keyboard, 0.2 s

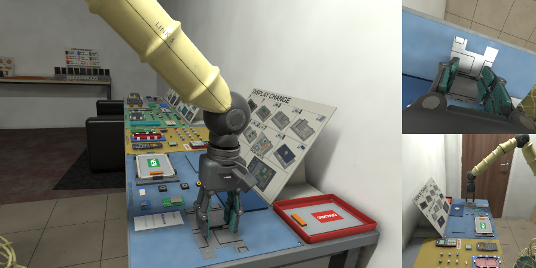R 51 322 436, 0 100 0, -95 0 -30, 51. Base. Camera 354, 2 29 96, 100 -5 0

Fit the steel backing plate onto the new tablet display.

> f4 z3
